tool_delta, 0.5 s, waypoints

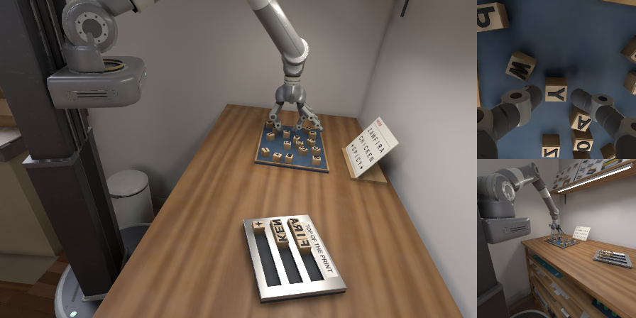R 216 434 952, 5 100 0, 99 -5 -10, 31, tips 0 -28 176, 30 124 157, 0 26 178, -30 125 157. Base. Camera 484, 3 53 85, 100 -5 0

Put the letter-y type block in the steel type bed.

R500499509500500500478t500508500i500499500m500493500r500500500 B500500500
